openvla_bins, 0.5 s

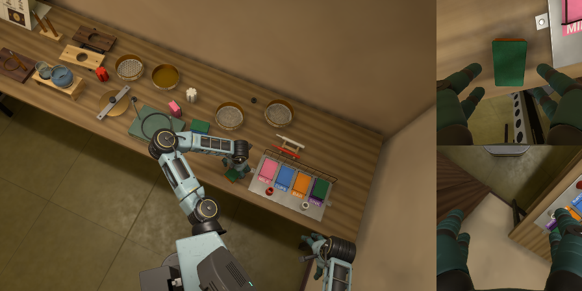R 330 375 1122, -4 38 93, -23 -90 36, 112, tips 19 -66 131, 19 66 131, -19 66 131, -19 -66 131. L 78 102 1487, -4 37 93, 75 62 -22, 69, tips 19 43 131, 19 -43 131, -19 -43 131, -19 43 131. Base. Camera 2283, 4 -38 -93

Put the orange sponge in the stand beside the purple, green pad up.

128 128 128 128 128 128 255 128 128 128 128 128 128 128 128 128 128 128 128 128 135 144 128 128 128 159 128 128 128 128 128 128 128 128 128 128 128 128 128 128 128
